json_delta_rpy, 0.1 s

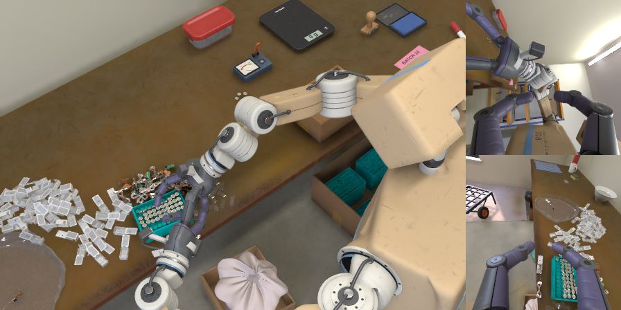R 517 208 217, 43 69 -58, 89 -44 14, 27, tips 0 -22 146, 0 21 147. L 398 188 353, 24 -97 10, -3 10 99, 30, tips 0 24 130, 0 -23 130. Camera -103 696 1365, 39 -48 -78, -82 -57 -6

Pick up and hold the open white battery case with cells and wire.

{"right": {"position": {"x": -0.1, "y": -0.1, "z": -2.8}, "grip": 0.22}, "left": {"position": {"x": -0.1, "y": 0.3, "z": -3.2}}}
